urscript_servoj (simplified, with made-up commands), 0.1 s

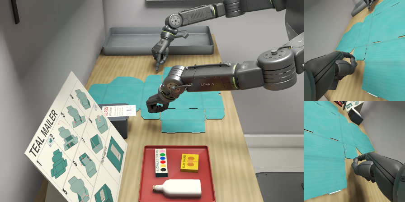R joints 65 46 -73 68 97 -51 -39, 620 -254 27, 0 0 -100, 64 77 0, 0, tips 28 66 80, 24 89 104, 4 34 54, -8 32 49, -19 31 46. L joints 78 50 -93 74 105 -43 -31, 613 250 42, -1 0 -100, -69 73 0, 0, tips 27 -66 79, 24 -92 102, 4 -34 54, -8 -31 50, -19 -31 45. Torso joints 680. Camera 569 1424 719, 5 -88 -46, -100 -5 -3
right: servoj([1.1362, 0.8062, -1.2716, 1.1937, 1.6964, -0.8948, -0.6783])
right: rq_move(255)
right: set_thumb([0.028, 0.066, 0.080])
right: set_index([0.024, 0.089, 0.104])
right: set_middle([0.004, 0.034, 0.054])
right: set_ring([-0.008, 0.032, 0.049])
right: set_little([-0.019, 0.031, 0.046])
left: servoj([1.3616, 0.8644, -1.6271, 1.2986, 1.8255, -0.7431, -0.5416])
left: rq_move(255)
left: set_thumb([0.027, -0.066, 0.079])
left: set_index([0.024, -0.092, 0.102])
left: set_middle([0.004, -0.034, 0.054])
left: set_ring([-0.008, -0.031, 0.050])
left: set_little([-0.019, -0.031, 0.045])
set_torso([0.680])

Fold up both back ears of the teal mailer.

right: servoj([1.1165, 0.7868, -1.2916, 1.1561, 1.7130, -0.8564, -0.7158])
right: set_index([0.024, 0.093, 0.102])
right: set_ring([-0.008, 0.032, 0.050])
left: servoj([1.2783, 0.8073, -1.5804, 1.1575, 1.9126, -0.7497, -0.7439])
left: set_index([0.024, -0.093, 0.102])
left: set_ring([-0.008, -0.032, 0.050])
